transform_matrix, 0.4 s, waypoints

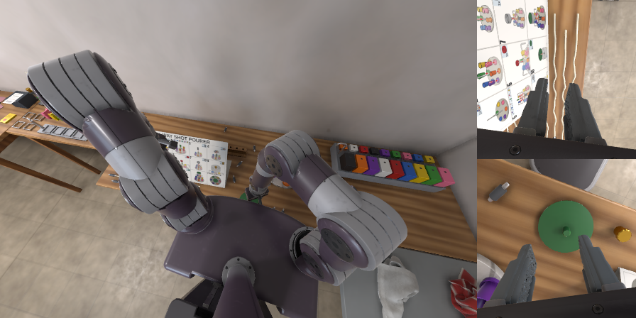R 232 5 143, 0 0 -100, -58 82 0, 50. L 228 414 329, 1 0 -100, -100 8 -1, 22. Base. Camera -2 19 920, 47 14 -87, 29 -96 0
right matrix: -0.816 -0.577 0.002 0.232 -0.577 0.816 0.000 0.005 -0.001 -0.001 -1.000 0.143; gripper: 0.050
left matrix: -0.082 -0.997 0.008 0.228 -0.997 0.082 -0.002 0.414 0.001 -0.008 -1.000 0.329; gripper: 0.022
base: 0.000 0.000 0.000

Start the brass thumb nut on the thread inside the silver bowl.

right matrix: -0.816 -0.578 -0.001 0.233 -0.578 0.816 -0.002 0.006 0.002 -0.001 -1.000 0.142
left matrix: -0.082 -0.997 0.006 0.230 -0.997 0.082 -0.002 0.414 0.001 -0.006 -1.000 0.328
base: -0.022 -0.031 0.100
